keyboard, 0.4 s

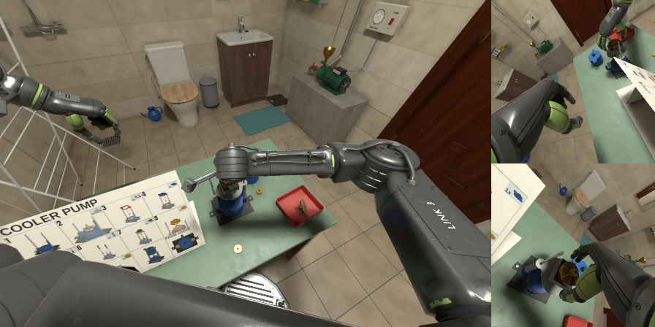R -56 465 318, 14 99 5, -42 1 91, 72, tips 15 4 124, 24 91 125, 6 90 126, -10 40 58, -22 40 53. L -398 325 371, 0 100 0, -82 1 -57, 17, tips 15 -24 124, 15 -70 125, 7 -43 74, -10 -41 67, -21 -39 60. Base. Head 11 50. Camera 662, 0 77 64, 100 0 0

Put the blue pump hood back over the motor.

R> d5 r50 w39 e1 j1 x4 thumb 0 3 0 index 0 -4 0 middle 0 -2 0 ring 0 0 3 little 0 -1 5 L> x1
